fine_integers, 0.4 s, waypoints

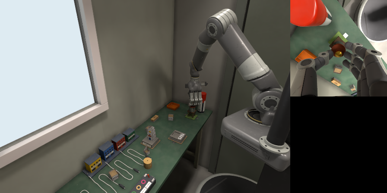R 538 -34 797, 0 0 -100, -92 40 0, 29, tips 0 -27 176, 30 25 178, 0 25 178, -30 24 178. Camera -240 778 1361, 80 -42 -42, -48 -87 -5
53788,-3391,79684,-17215,26260,51,2908,0,-2720,17632,3034,2463,17808,0,2518,17790,-3034,2425,17762

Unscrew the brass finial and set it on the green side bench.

53769,-3464,79679,-15221,27462,48,2961,0,-2663,17632,3034,2453,17801,0,2627,17880,-3034,2411,17753
